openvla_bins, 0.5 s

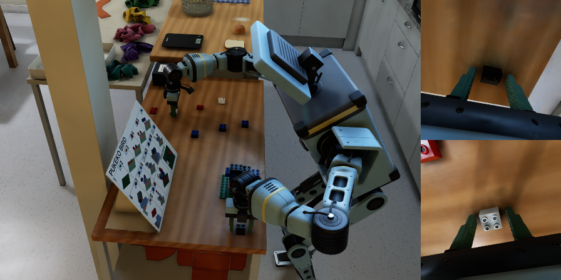R -170 -138 2010, -1 77 64, -9 63 -77, 52. L 105 303 1461, -2 78 62, 100 6 -6, 52. Base. Camera 1164, 1 -78 -62

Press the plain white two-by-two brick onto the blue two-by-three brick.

128 128 128 128 128 128 1 128 128 128 128 128 128 0 128 128 128
